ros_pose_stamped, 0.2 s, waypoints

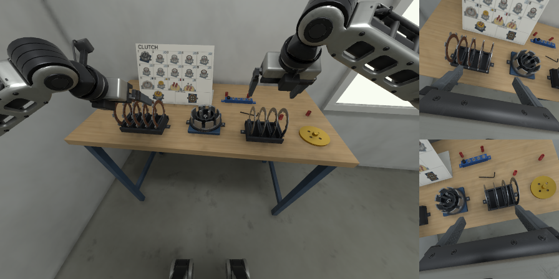R 500 -182 1104, 50 -5 -87, -10 -99 0, 110. L 501 247 1075, 69 -6 -72, -9 -100 0, 110. Base. Head 0 47. Camera 120 0 1310, 68 0 -73, 0 -100 0
right_pose: {position: {x: 0.5003, y: -0.1824, z: 1.1036}, orientation: {x: 0.965, y: -0.051, z: 0.259, w: 0.014}}
right_gripper: {position: 0.1100}
left_pose: {position: {x: 0.5013, y: 0.2473, z: 1.0754}, orientation: {x: 0.926, y: -0.042, z: 0.375, w: 0.016}}
left_gripper: {position: 0.1100}
base: {forward: 0.0000, left: 0.0000, turn_left: 0.000}
head: {pan: 0.002, tilt: 0.821}

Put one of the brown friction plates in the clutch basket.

right_pose: {position: {x: 0.5002, y: -0.1822, z: 1.1038}, orientation: {x: 0.965, y: -0.051, z: 0.259, w: 0.014}}
left_pose: {position: {x: 0.5033, y: 0.2413, z: 1.0763}, orientation: {x: 0.924, y: -0.045, z: 0.380, w: 0.019}}
